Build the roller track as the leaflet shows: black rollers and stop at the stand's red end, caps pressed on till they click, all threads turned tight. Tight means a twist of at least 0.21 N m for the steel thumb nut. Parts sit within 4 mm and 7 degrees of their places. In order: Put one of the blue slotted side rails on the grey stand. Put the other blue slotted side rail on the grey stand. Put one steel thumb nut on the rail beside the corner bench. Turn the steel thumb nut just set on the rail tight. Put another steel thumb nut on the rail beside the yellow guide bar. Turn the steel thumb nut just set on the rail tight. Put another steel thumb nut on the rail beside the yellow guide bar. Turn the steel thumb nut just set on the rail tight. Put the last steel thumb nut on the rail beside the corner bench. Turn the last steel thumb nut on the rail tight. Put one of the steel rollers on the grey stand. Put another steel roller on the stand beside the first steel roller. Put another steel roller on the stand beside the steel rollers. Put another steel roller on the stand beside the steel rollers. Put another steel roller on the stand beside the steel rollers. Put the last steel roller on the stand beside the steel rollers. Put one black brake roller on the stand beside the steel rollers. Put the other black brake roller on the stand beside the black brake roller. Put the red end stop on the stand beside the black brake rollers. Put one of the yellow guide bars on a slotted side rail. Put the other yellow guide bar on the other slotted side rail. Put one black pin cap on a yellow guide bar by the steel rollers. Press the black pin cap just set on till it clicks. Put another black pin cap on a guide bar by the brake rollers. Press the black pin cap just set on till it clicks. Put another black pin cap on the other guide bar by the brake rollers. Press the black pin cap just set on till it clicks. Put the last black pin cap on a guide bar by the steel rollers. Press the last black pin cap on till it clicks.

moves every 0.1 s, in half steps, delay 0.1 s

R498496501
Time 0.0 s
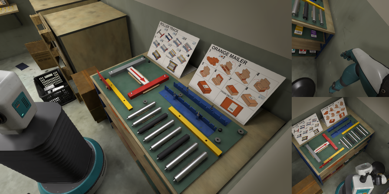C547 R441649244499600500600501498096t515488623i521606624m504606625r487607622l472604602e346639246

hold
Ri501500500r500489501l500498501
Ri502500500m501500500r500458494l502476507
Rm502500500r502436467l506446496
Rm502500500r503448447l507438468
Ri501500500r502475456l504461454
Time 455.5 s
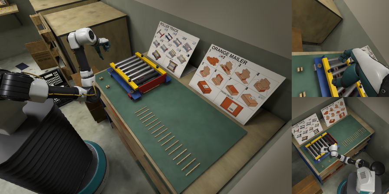C547 R425627469511599512517486598063t515508625i524586625m506586625r490541566l478540559e408652402

hold
hold
hold
hold
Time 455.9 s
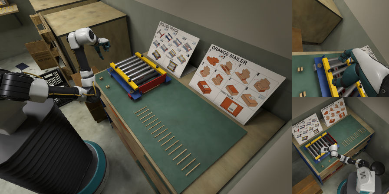C547 R425627469511599512517486598063t515508625i524586625m506586625r490541566l478540559e408652402

hold
hold
hold
hold
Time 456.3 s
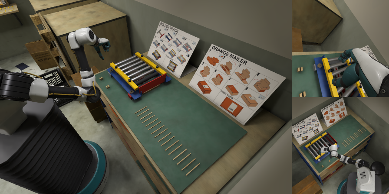C547 R425627469511599512517486598063t515508625i524586625m506586625r490541566l478540559e408652402

hold
hold
hold
hold
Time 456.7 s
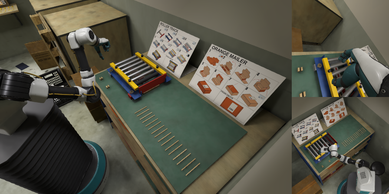C547 R425627469511599512517486598063t515508625i524586625m506586625r490541566l478540559e408652402

done
